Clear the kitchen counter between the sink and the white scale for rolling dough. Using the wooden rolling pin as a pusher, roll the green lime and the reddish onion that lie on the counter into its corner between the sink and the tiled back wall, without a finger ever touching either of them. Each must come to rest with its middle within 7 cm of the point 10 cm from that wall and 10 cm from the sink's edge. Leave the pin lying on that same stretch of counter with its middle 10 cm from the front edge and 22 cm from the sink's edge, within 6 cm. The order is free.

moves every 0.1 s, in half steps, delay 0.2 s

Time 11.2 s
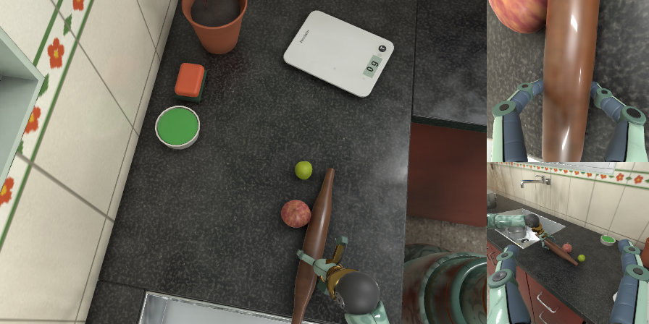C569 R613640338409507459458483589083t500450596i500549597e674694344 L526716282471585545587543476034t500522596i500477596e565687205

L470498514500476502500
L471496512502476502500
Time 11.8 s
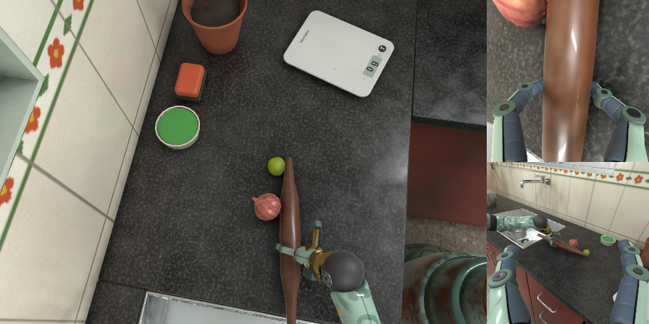C569 R613640338409507459458483589083t500450596i500549597e674694344 L516715286459584537590544498034t500522596i500477596e560689213

L498498500500496500500
hold
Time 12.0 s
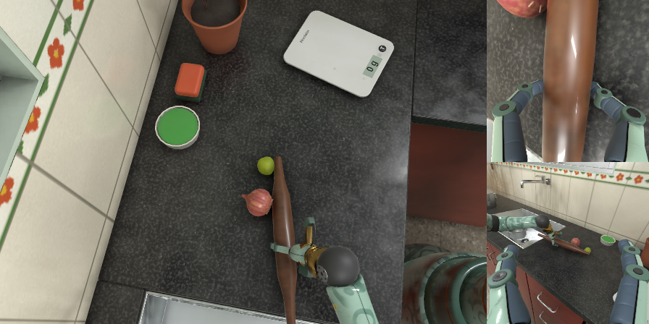C569 R613640338409507459458483589083t500450596i500549597e674694344 L514715287457584534589545503034t500522596i500477596e559689215

hold
hold
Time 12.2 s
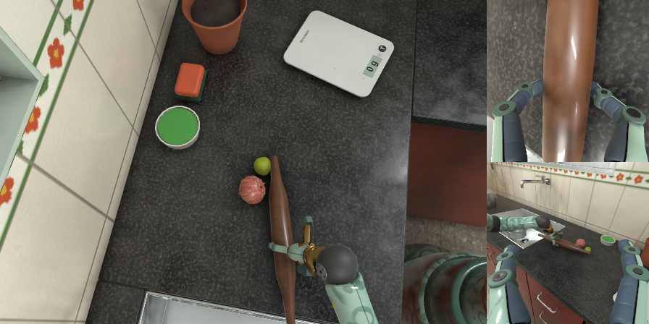C569 R613640338409507459458483589083t500450596i500549597e674694344 L513716287456584533589545504034t500522596i500477596e559690216

hold
L504496501
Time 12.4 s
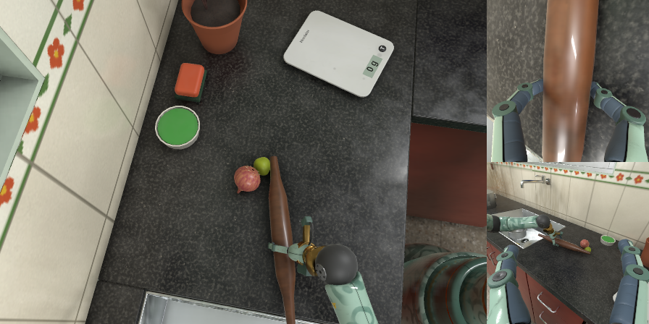C569 R613640338409507459458483589083t500451596i500549597e674694344 L513716287457584533589545504034t500522596i500477596e559690216

hold
hold
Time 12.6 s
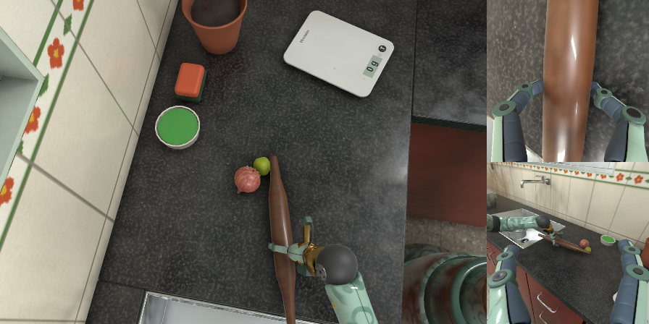C569 R613640338409507459458483589083t500451596i500549597e674694344 L513716287457584533589545504034t500522596i500477596e559690216

hold
L503498507
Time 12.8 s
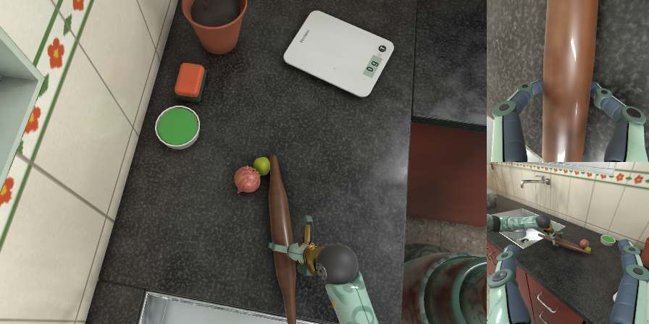C569 R613640338409507459458483589083t500450596i500549597e674694344 L513715287457584533589545504034t500522596i500477596e559690216

L501498515500498500500
L498498526502494502500
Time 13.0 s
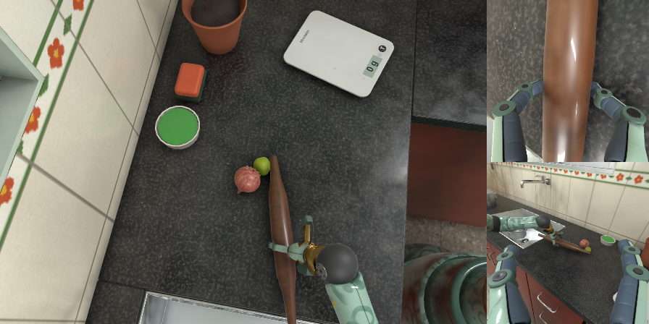C569 R613640338409507459458483589083t500450596i500549597e674694344 L513715287457584533589545504034t500522596i500477596e559690216

L496498536502492502500
L495498542500490500500
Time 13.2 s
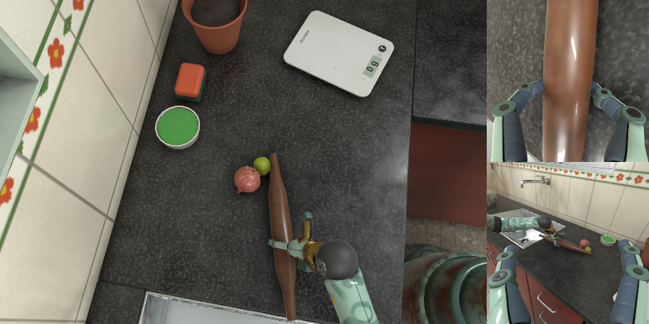C569 R613640338409507459458483589083t500450596i500549597e674694344 L513716289456584533589545505034t500522596i500477596e558690218

L491496539500488500500
L487496530502484500500
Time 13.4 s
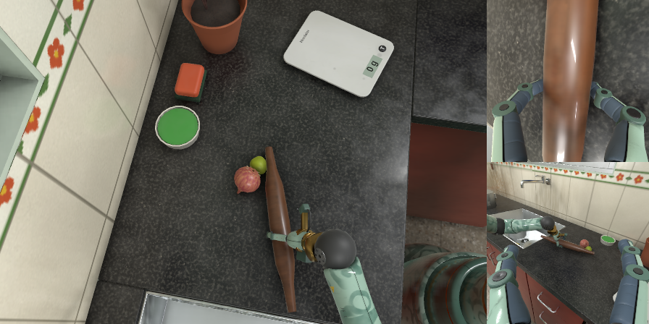C569 R613640338409507459458483589083t500450596i500549597e674694344 L512716294455583532589545508034t500522596i500477596e557692222

L481498520502480498500
L477498511501476494500
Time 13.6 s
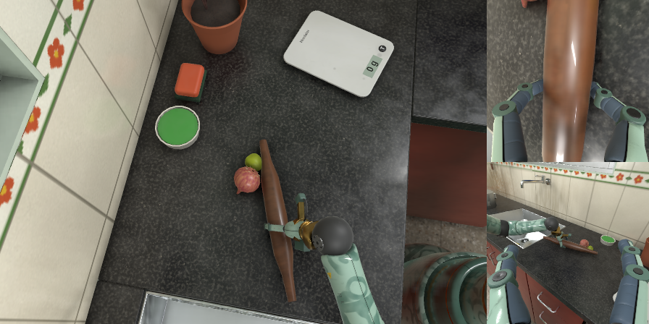C569 R613640338409507459458483589083t500450596i500549597e674694344 L511716298453583529588545513034t500522596i500477596e556693227

L474496506502470490500
L471496502505468489500
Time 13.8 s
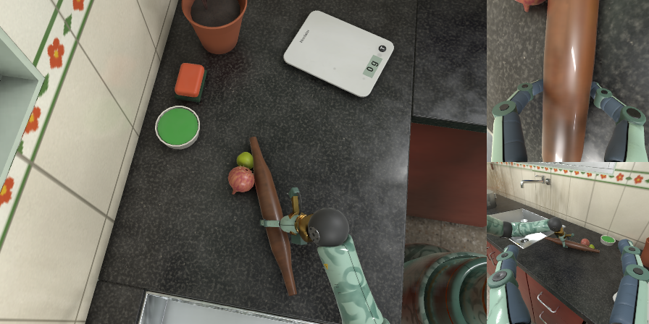C569 R613640338409507459458483589083t500450596i500549597e674694344 L508716300452584526588544520034t500522596i500477596e556694232

L471498500505466489500
L471498500507466489500
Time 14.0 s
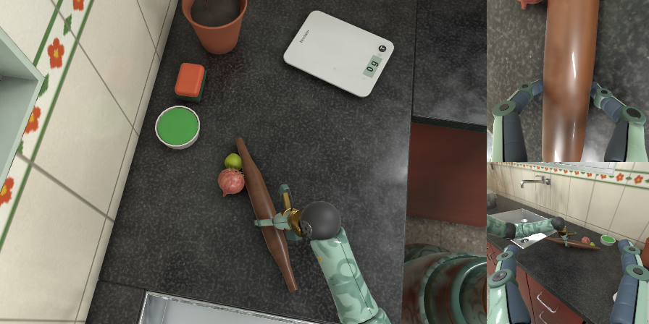C569 R613640338409507459458483589083t500450596i500549597e674694344 L505716300453586521586540531034t500522596i500477596e555694236

L472496498507466487500
L472496496509468488500
